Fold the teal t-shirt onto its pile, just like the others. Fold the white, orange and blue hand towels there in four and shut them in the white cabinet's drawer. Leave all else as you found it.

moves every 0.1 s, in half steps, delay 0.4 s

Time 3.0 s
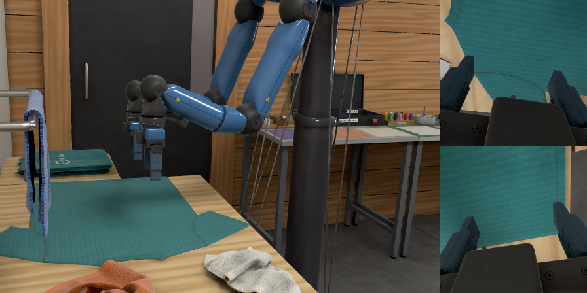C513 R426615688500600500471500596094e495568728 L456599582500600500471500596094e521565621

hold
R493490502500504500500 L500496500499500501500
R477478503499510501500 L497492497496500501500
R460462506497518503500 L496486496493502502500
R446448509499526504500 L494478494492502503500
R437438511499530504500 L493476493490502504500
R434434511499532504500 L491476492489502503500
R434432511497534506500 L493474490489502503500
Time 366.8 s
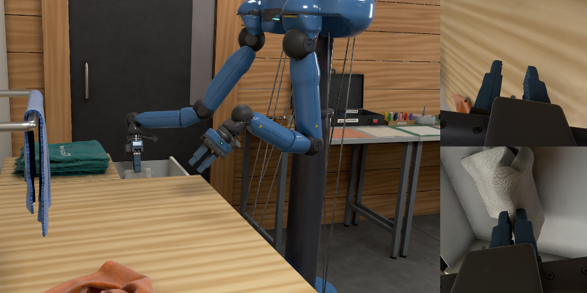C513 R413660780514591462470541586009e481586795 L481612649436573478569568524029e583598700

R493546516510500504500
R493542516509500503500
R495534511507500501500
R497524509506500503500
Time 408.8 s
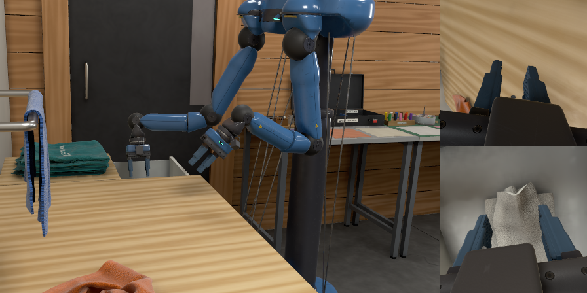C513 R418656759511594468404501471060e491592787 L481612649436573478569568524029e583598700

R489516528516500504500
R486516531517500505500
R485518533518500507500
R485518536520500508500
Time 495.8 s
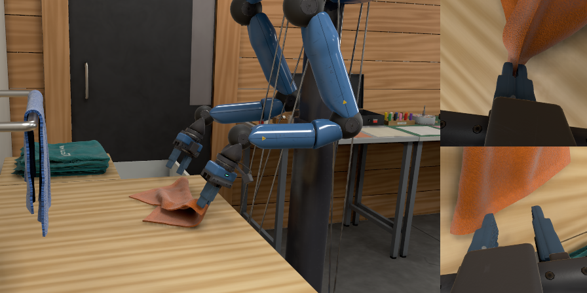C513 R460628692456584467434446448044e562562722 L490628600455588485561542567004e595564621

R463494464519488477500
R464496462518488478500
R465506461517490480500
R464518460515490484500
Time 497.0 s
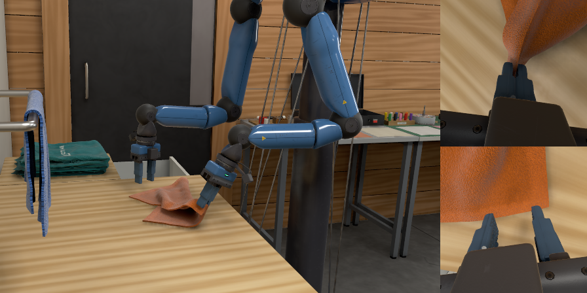C513 R436635667499600498437498423044e505571707 L490628600455588485561542567004e595564621

hold
R503504500
R503508500500500503500
R501510499
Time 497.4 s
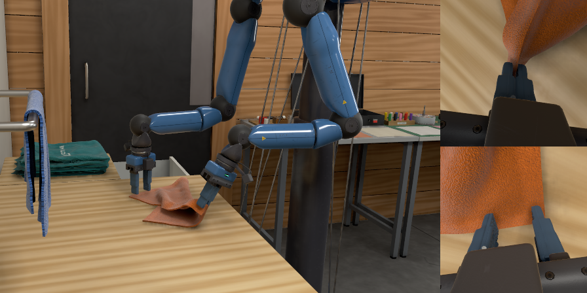C513 R435641666501600500437500422044e503571706 L490628600455588485561542567004e595564621

R501508499
R501504499500498500500
hold
R500498500
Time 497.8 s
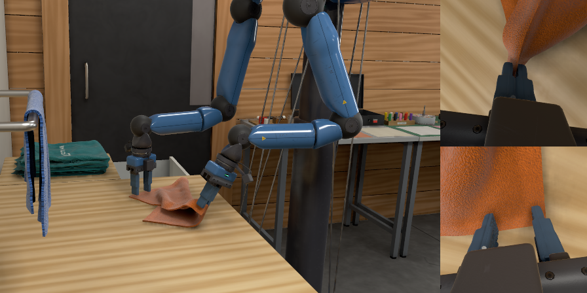C513 R435642666500600500437500422044e503571706 L490628600455588485561542567004e595564621

hold
R500500500
R500502500
R500506500
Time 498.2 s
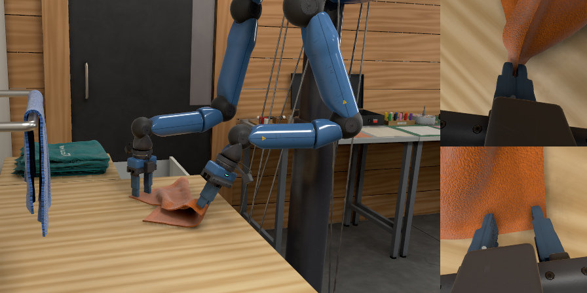C513 R436643665499600500438499422044e503571706 L490628600455588485561542567004e595564621

R500508500
R500508500
hold
hold
hold
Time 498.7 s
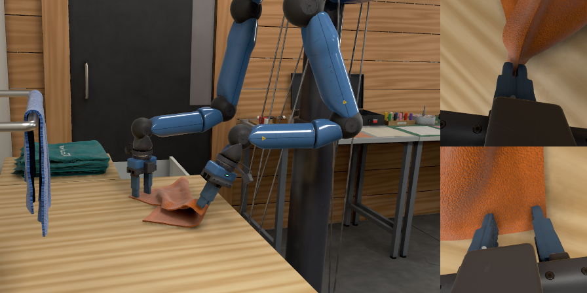C513 R435644665499600500438499422044e503571706 L490628600455588485561542567004e595564621

hold
hold
R500508500500500500492
hold
R500506500
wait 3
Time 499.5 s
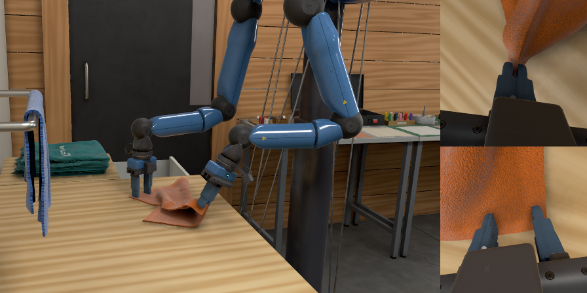C513 R435644665499600500438500422044e503571706 L490628600455588485561543567004e595564621

R501508501500500500494
hold
hold
hold
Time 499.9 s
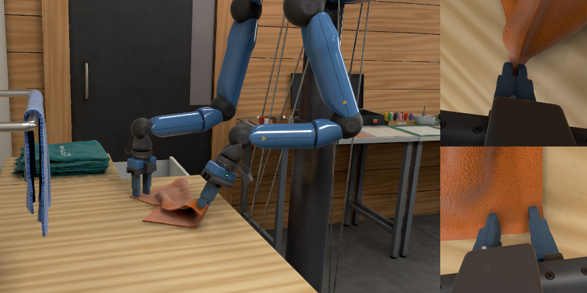C513 R435644665499600500438499422037e503571706 L490628600455588485561542567004e595564621

R501508501500500500493
hold
hold
hold
R503508503501500499493
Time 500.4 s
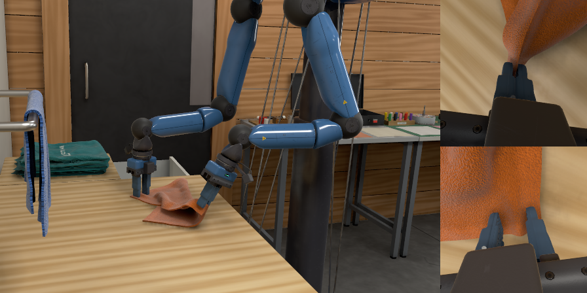C513 R435644665499600500438499422025e503571706 L490628600455588485561542567004e595564621

hold
hold
hold
R503508503500500497493
hold
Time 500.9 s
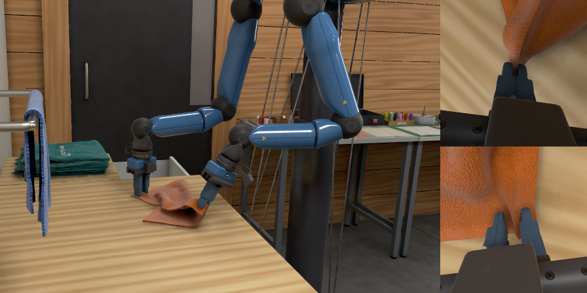C513 R435644665499600500438499422019e503571706 L490628600455588485561542567004e595564621

hold
hold
hold
hold
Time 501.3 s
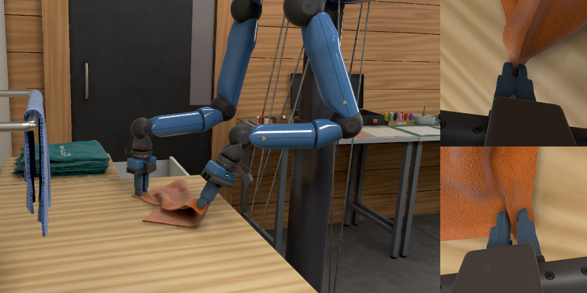C513 R435644665499600499438499422013e503571706 L490628600455588485561542567004e595564621

R503508503500500500494
R503508503500500500494
R503508503501500499494
hold
R503508503
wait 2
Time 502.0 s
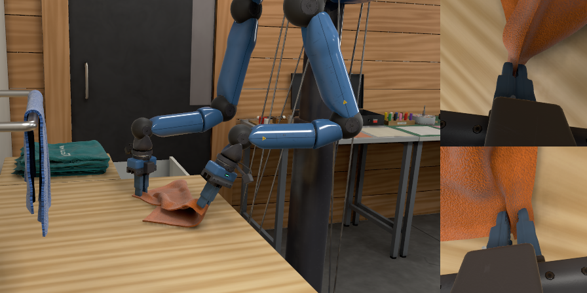C513 R435644665499600499438499422006e503571706 L490628600455588485561542567004e595564621

R503508503501502499490
hold
hold
hold
hold
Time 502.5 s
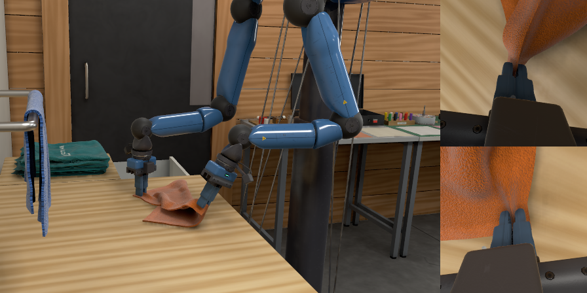C513 R435644665499600500438499422006e503571706 L490628600455588485561542567004e595564621

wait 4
R504496507499502501500 L494492500499502501500
R506482511497504503500 L490484499
R503466511494506506500 L484476499499504499500
R504456513493510507500 L482470499497506497500
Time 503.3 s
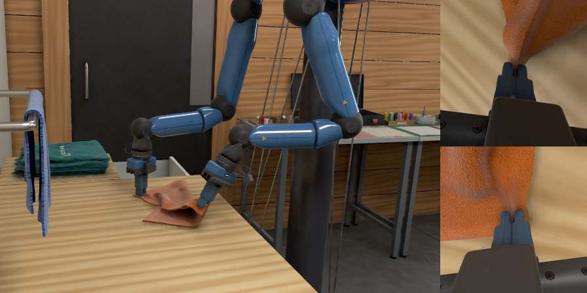C513 R435644665499600500437499422004e503571706 L490628600455588485561542567004e595564621

R506448514492512509500 L480464497497506497500
R504440515492512509500 L477462498497508497500
R503438517490514507500 L475460498497508497500
R503440517490514507500 L476462496497508497500
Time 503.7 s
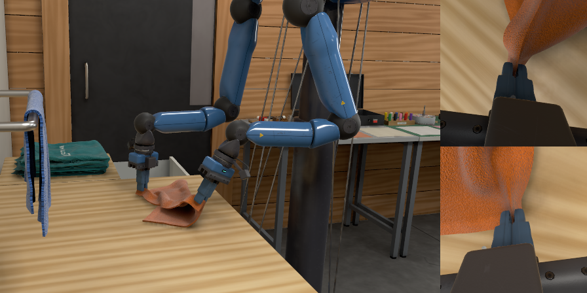C513 R436637667495600496434494425004e508572710 L487623600455588486564543564004e592565620

R503440517492514509500 L477462498496508496500
R504440515490514510500 L476460499496508496500
R504440515492514511500 L479458499496508499500
R506440517492514511500 L482454499494510500500
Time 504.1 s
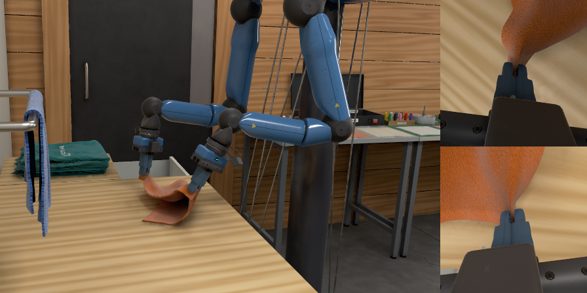C513 R437623671488599490427484433004e515573714 L482614599456589487568542559004e586568619

R507440518492516511500 L486450500492512500500
R509440520492518514500 L490450502490514502500
R512442520492518514500 L490448502492514503500
R510440518492516514500 L492448503492512503500
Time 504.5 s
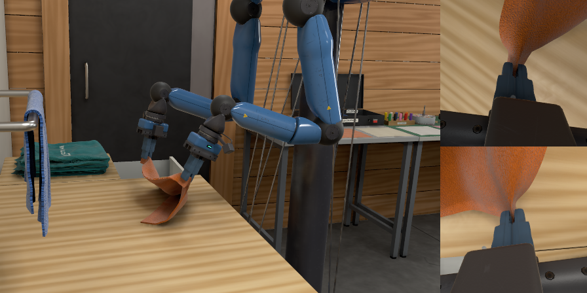C513 R438610675478596485422474443004e521573717 L477605599457589487573543553004e579570618

R510440518493516516500 L492448503490512502500
R510442518493518516500 L490448502490514502500
R509446517493516513500 L490452502490514502500
R509450517493514510500 L490458502492512503500
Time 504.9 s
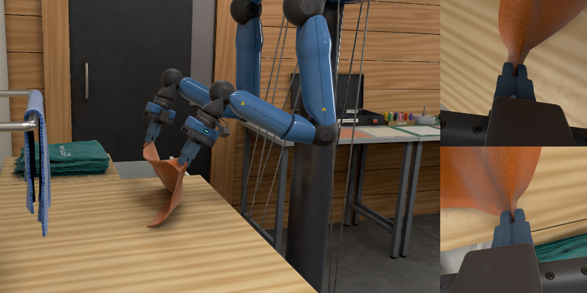C513 R440596679466592482419462455004e527573720 L475593599454588485577548543004e575571617

R506460514494510509500 L493466502494508503500
R504472510496508507500 L496474501496506501500
R501486504
R500496500500502503500 L500496500
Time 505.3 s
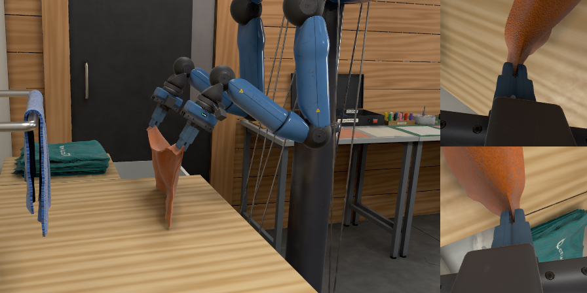C513 R442585682456588483419453466004e531572722 L473584600452586483580551533004e571572616

L500500500
hold
hold
hold
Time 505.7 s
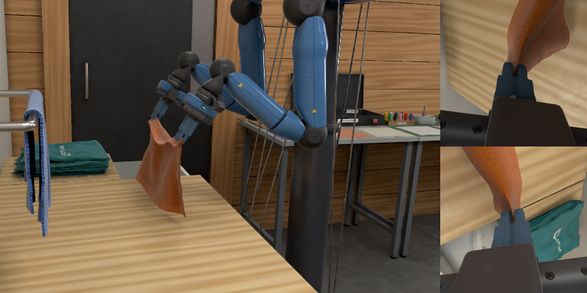C513 R443580684451586483419448471004e533572723 L472579600451585483580552529004e568572616

hold
hold
hold
hold
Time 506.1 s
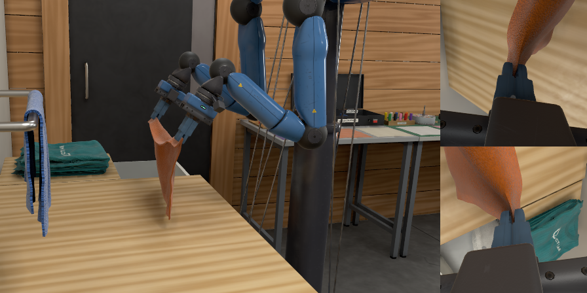C513 R443580684451585483420448471004e534572723 L472579600451585483580552529004e568572616

hold
hold
hold
hold
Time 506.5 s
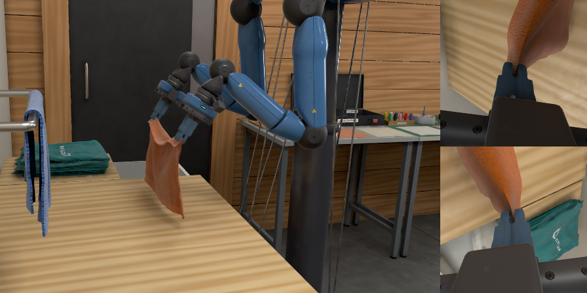C513 R443580684451585483420448471004e534572723 L472579600451585483580552529004e568572616

R500508503499500499500 L501508501499502499500
R500516506500500497500 L504520501500502497500
R499522507501502496500 L501528501500500494500
R493526507500502494500 L496530501501500493500
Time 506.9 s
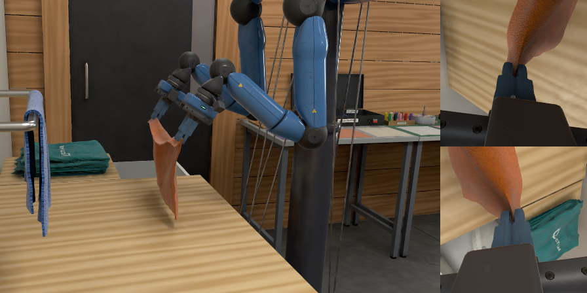C513 R443580684451585483420448471004e534572723 L472579600451585483580552529004e568572616

R480528503503500491500 L484528499503500491500
R467526496504500490500 L472528495504500490500
R457522492503500489500 L459524491504500487500
R453518491504500487500 L453520491504500487500
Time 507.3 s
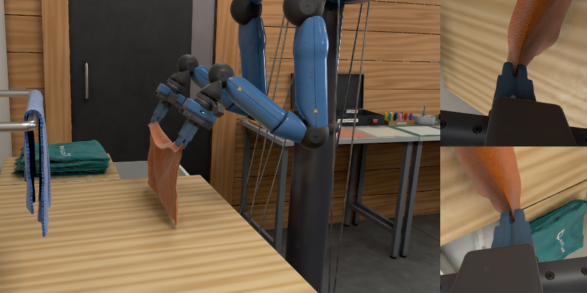C513 R442585686454587483418451471004e534572722 L472585600454587483582549529004e569572616

R453520491504502487500 L453520491504502487500
R455522489503502489500 L456522491503502489500
R459524491504500490500 L457524492504500490500
R460528492504500490500 L459528491504500490500
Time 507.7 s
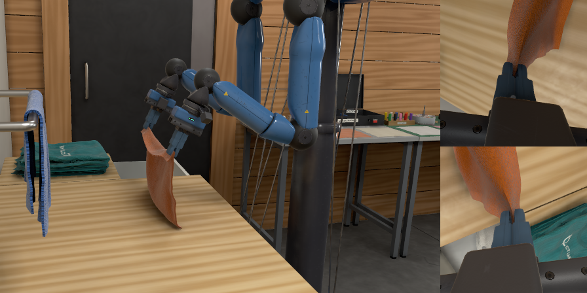C513 R434590684462591486414459469004e523573717 L464590599462591486586541530004e557573615

R459530491504500490500 L460530489504500490500
R459530491504500490500 L459530491504500490500
R459530491504500490500 L459530491504500490500
R459530491503500489500 L460530492503500489500
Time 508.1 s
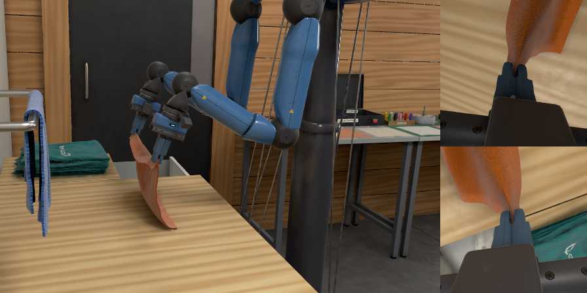C513 R424596682470595489411468469004e511573713 L454596597470595489589532531004e544572613

R462532491503500491500 L462532491503500491500
R463534492503500494500 L462534491503500494500
R463534492501500496500 L463534492503500494500
R463534492501500496500 L465534493501500496500
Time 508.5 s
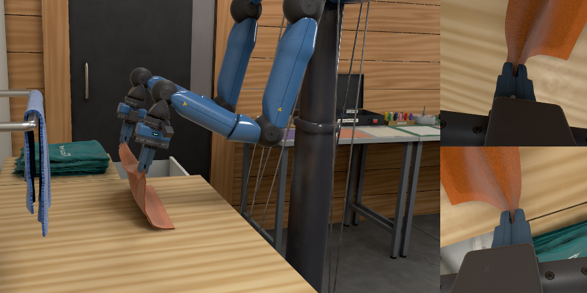C513 R414603680478597492408476468004e500571709 L445603594478597492592524532004e533570611

R463536492501500496500 L463536492501500496500
R465536493501502496500 L464536491501500496500
R467532493501502496500 L469532492501500496500
R473526493 L474526495
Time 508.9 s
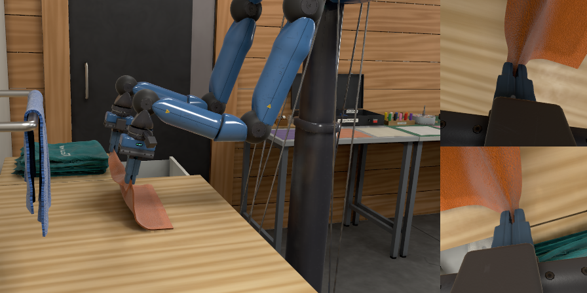C513 R406611678482598493408480467004e491568707 L436611592482598494593519532004e524568609

R480520495501500499500 L479520496501500499500
R486514497 L486514497
R493506499 L494506497
L499500499
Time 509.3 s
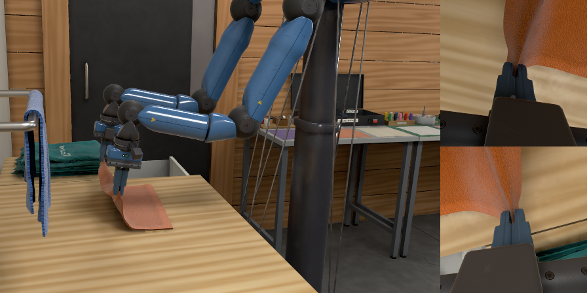C513 R398619676485599494407484468004e484565705 L429619591485599494593516532004e517564608

hold
R501498501500500497500 L501500501500500497500
L501500501
hold
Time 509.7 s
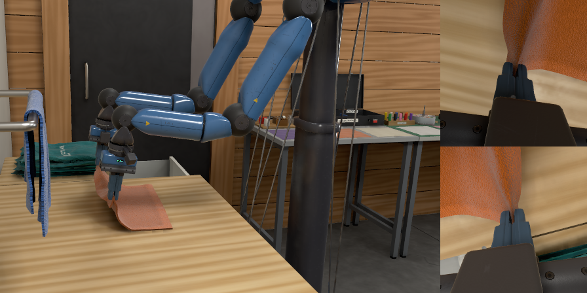C513 R396621676485599495407484468004e481564704 L427621590485599495593516532004e514563607

hold
hold
hold
R510494504499500507500 L507494501499500507500
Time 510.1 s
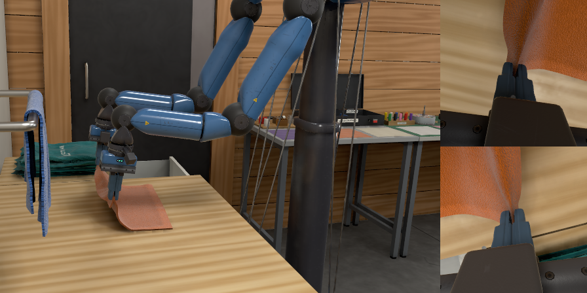C513 R397621676486599494407485468004e481563704 L427621590486599495593515533004e514563607

R520490508496500513500 L516490504496502513500
R533490512495502520500 L526488508495502520500
R541490515493504524500 L533488509492502526500
R546500516492502526500 L540498511491502527500
R546510516492502526500 L541508512492502526500
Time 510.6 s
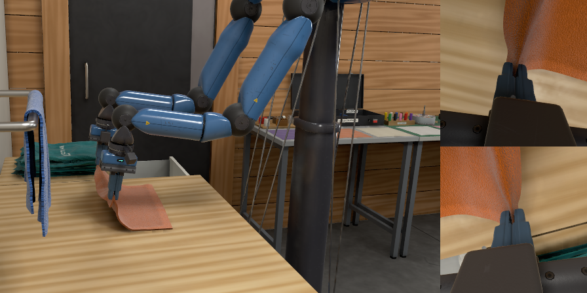C513 R398620676482598494407481468004e486566705 L428620590483598494593519532004e518565608

R544516515492502523500 L538516512492502523500
R541520515492500523500 L538522512492502523500
R538526515493500524500 L537526511492502523500
R538530512493502524500 L536530509495502523500
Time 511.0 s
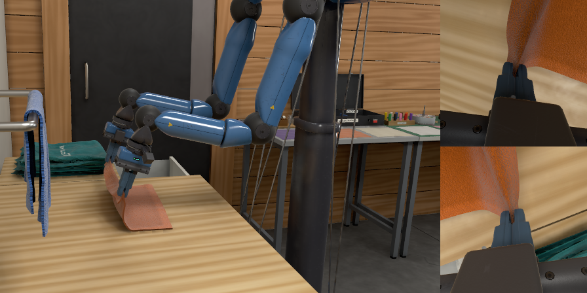C513 R407620680465593489412463471004e505572712 L435619593465593489588537529004e537571612

R538532512493502521500 L534532508495500523500
R537532514493502521500 L533532509492500523500
R534536511493500521500 L534534511493502521500
R533536509495500520500 L533536509495502520500
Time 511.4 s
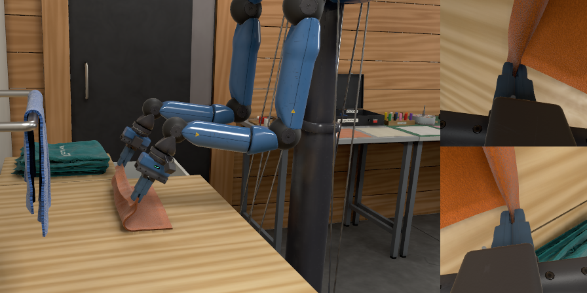C513 R416625683449585484419447474004e524573718 L444625595450585484581553525004e555573614

R526530508496500516500 L526532508496500516500
R517522505496500510500 L517522505496500510500
R509512503497500506500 L509512503497500506500
hold
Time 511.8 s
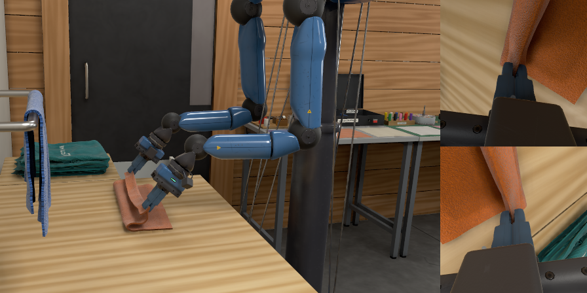C513 R424632686437575481429434477004e536571722 L451632597436575481571567522004e568572616

hold
hold
hold
R501496501 L500496500
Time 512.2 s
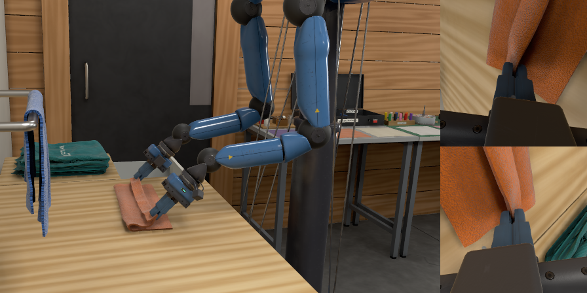C513 R427636687432570479433428479004e539571723 L454636598431570479567572520004e571572616

R501492501500500497536 L499492499500500497536
R501492501501500496500 L499492499501500496500
R501492501501500496500 L499490499501500496500
R503492500 L500490500501500496500
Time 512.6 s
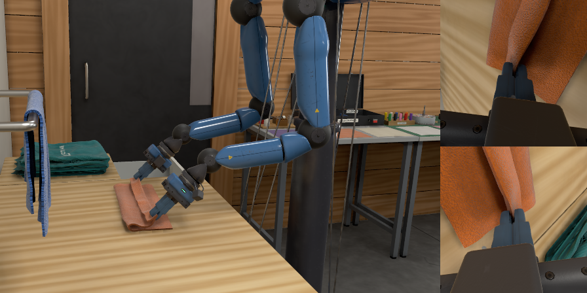C513 R427636687432570479433428479004e540571723 L454636598431570479567572520004e571572616

R503494500500502497500 L500492500
R501496501 L500496500501500499500
hold
hold
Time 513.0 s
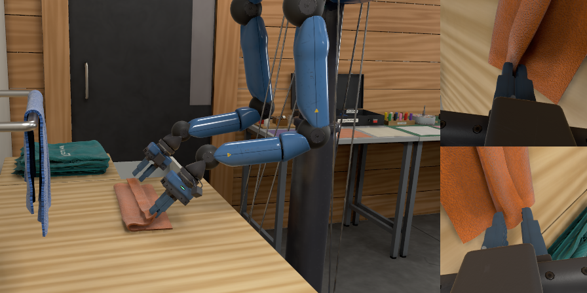C513 R428634687434572479431431478036e540571723 L454634598434572480569569521017e570572616

hold
hold
hold
hold
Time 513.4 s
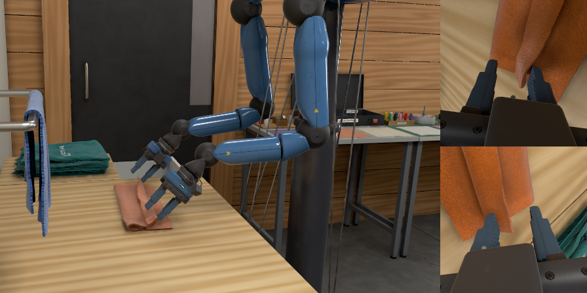C513 R428634687434573480430431479040e540571723 L454634598435573480570568522040e570572616

R511500503 L513498504
R524498507 L524498510
R534496511501498499500 L536498512
R538494512 L541494515499500499500
R538488512500500497500 L541488515
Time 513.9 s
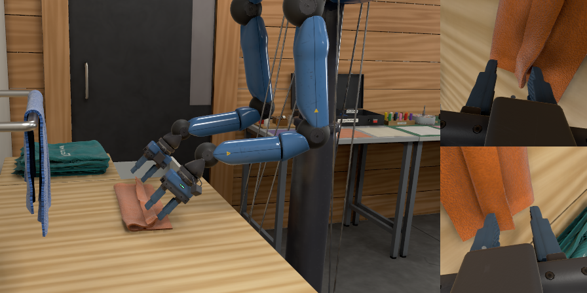C513 R428634687434573480430431479040e540570723 L454634598435573480570568522040e571572616

R536482512500500497500 L537482514500500497500
R533476512501500496500 L533476512501500496500
R531472511503500494500 L530472509503500494500
R527474509501500496500 L527474509
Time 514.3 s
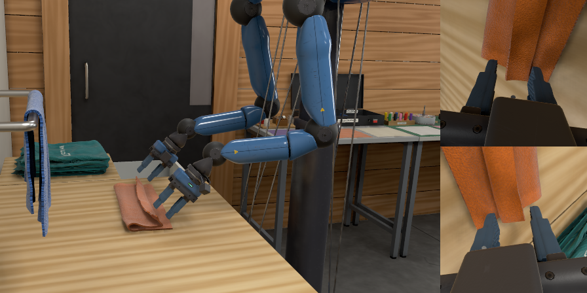C513 R436633689435574480430432478040e548568725 L462633601435573480570568521040e579570615

R520480508500500497500 L520478508500500497500
R511488505 L513488504
R503496500 L503496500501500499500
hold
